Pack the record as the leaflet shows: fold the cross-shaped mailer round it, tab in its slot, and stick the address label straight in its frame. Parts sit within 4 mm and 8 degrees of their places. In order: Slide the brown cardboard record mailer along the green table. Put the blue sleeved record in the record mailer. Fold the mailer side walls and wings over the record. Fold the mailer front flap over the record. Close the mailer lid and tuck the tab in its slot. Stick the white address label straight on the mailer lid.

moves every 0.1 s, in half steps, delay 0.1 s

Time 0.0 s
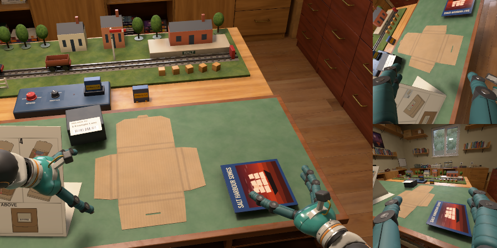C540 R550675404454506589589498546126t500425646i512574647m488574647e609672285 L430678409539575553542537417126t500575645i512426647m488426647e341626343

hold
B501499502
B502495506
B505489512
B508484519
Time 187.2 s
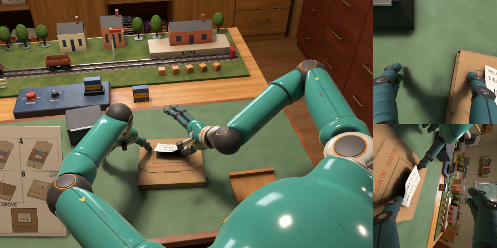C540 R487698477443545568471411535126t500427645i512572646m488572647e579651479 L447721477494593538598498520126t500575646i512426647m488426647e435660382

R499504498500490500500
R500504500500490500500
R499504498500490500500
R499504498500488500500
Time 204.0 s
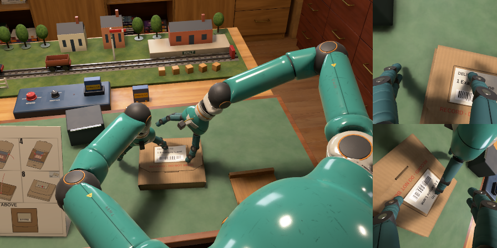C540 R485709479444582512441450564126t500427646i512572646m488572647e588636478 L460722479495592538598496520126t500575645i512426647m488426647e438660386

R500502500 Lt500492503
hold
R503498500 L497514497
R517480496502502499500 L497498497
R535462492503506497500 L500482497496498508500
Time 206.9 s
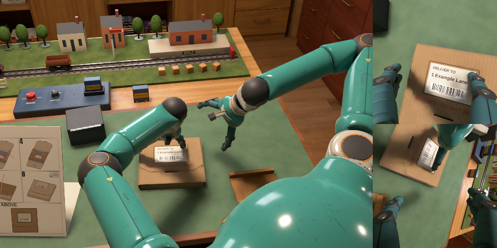C540 R514692477461582542457444571126t500427646i512572646m488572647e608627471 L474717479479591536597514521126t500575645i512426647m488426647e449655394

L500504466
L498516488
L500522500
L501520502
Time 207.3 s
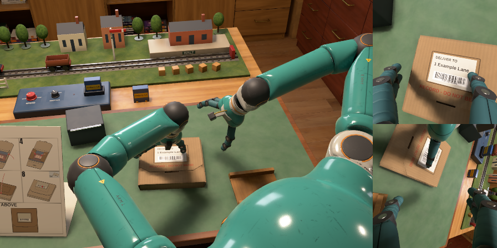C540 R514692477461582542457443571126t500427646i512572646m488572647e608627471 L475717473478591536597515521126t500575646i512426647m488426647e445654391

L500516500
L500514500
L500500500
L502486496
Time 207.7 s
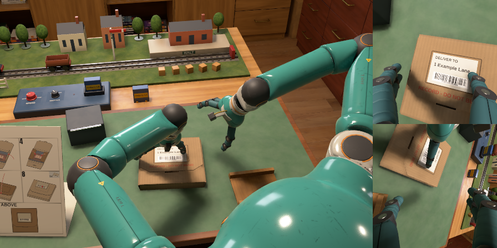C540 R514692477461582542457444571126t500427646i512572646m488572647e608627471 L474718473480591537597513521126t500576645i512426647m488426647e444655391

L504482476
L502488456
L500504466
L499516490
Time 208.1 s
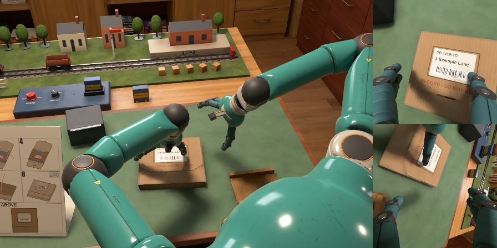C540 R514692477461582542458444571126t500427646i512572646m488572647e608627471 L475715468478591536597515521126t500575646i512426647m488426647e441653389

L500522500
L501520502
L500518500
L500514500
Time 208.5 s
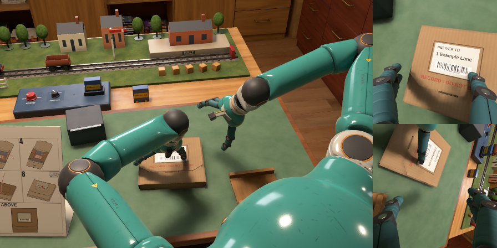C540 R514692477461582542457443571126t500427646i512572646m488572647e608627471 L475718467479591536597514521126t500575645i512426647m488426647e440655388

L500500500
L497486500
L480482501
L464488501
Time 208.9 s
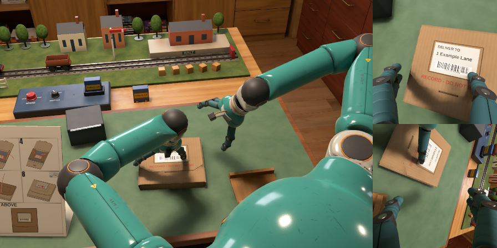C540 R514692477461582542457444571126t500427646i512572646m488572647e608627471 L475717467479591536597514521126t500575645i512426647m488426647e440654388

L473504502
L491516502
L500520500
L502518499
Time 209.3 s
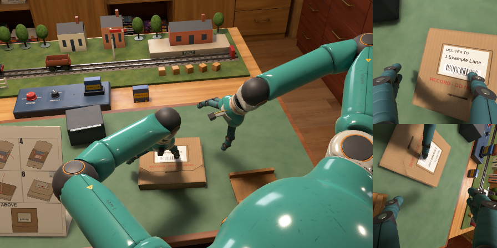C540 R514692477461582542457444571126t500427646i512572646m488572647e608627471 L470717467478591536597515521126t500575646i512426647m488426647e438654386

L502516499
L500514500
L500500500
L501486502
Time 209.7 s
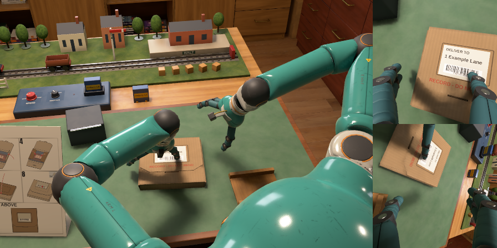C540 R514692477461582542457444571126t500427646i512572646m488572647e608627471 L470718467480591537597513521126t500575645i512426647m488426647e438655386

L501482523
L497488539
L497504531
L499516511
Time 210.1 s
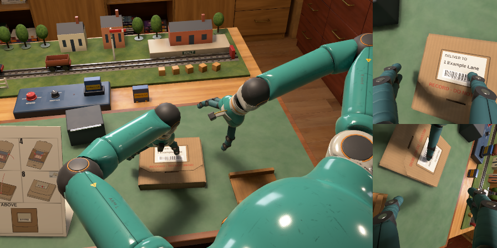C540 R514692477461582542458444571126t500427646i512572646m488572647e608627471 L469716471478591536597515521126t500575646i512426647m488426647e441654388

L500520500
L499518498
L499516498
L500514500
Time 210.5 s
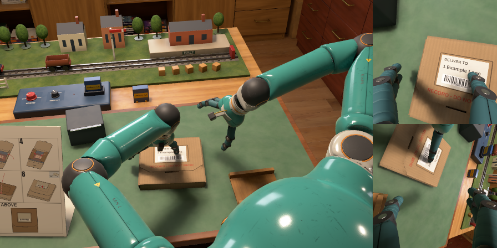C540 R514692477461582542457443571126t500427646i512572646m488572647e608627471 L469718473479591536597514521126t500575645i512426647m488426647e442655389

L500500500
L495486497
L461482488
L432488478
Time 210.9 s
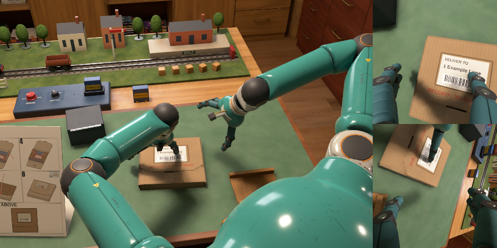C540 R514692477461582542457444571126t500427646i512572646m488572647e608627471 L469717473479591536597514521126t500575645i512426647m488426647e441655389

L449504483
L483516496
R501502502 L498520501
L501520502
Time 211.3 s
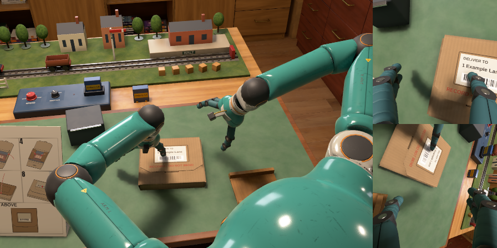C540 R514692477461582542457444571126t500427646i512572646m488572647e608627471 L459717470478591536597515521126t500575646i512426647m488426647e436654384

L499516498
hold
hold
hold
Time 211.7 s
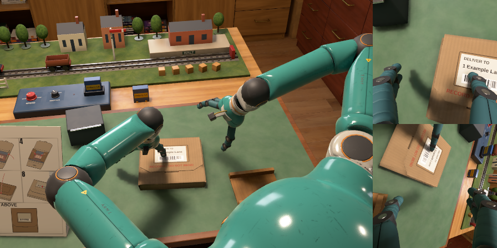C540 R514692477461582542457444571126t500427646i512572646m488572647e608627471 L459718470480591537597513521126t500576645i512426647m488426647e435655383

hold
L502494499
L503474497
L501444492
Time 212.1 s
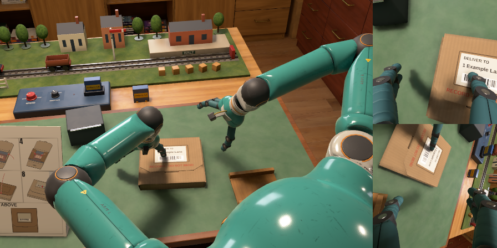C540 R514692477461582542457444571126t500427646i512572646m488572647e608627471 L459717470479591536597514521126t500575645i512426647m488426647e435655383

L499428480
L497422474
L498420473
L498420473
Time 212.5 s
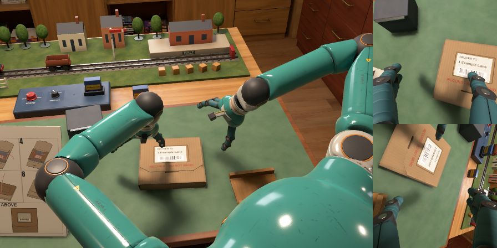C540 R514692477461582542457443571126t500427646i512572646m488572647e608627471 L458701465478591536597515521126t500575646i512426647m488426647e433647381

L498426473
L500454484
L499486496
L498500501
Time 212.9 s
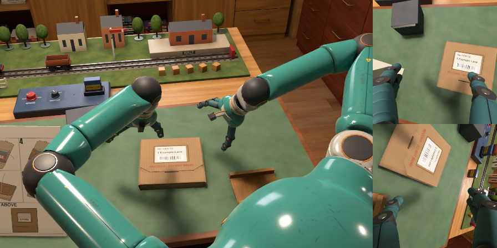C540 R514692477461582542458443571126t500427646i512572646m488572647e608627471 L458688461478591536597515521126t500575646i512426647m488426647e430639377

hold
hold
hold
hold
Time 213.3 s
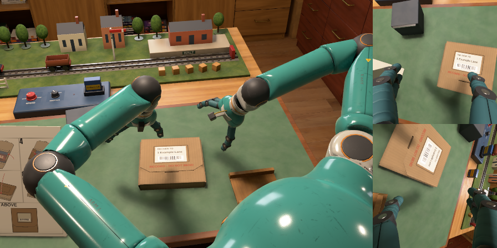C540 R514692477461582542457444571126t500427646i512572646m488572647e608627471 L458688461478591536597515521126t500575646i512426647m488426647e430639377

hold
hold
hold
hold
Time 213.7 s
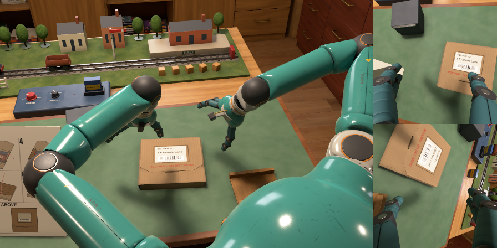C540 R514692477461582542457444571126t500427646i512572646m488572647e608627471 L458688461478591536597515521126t500575646i512426647m488426647e430639377

done
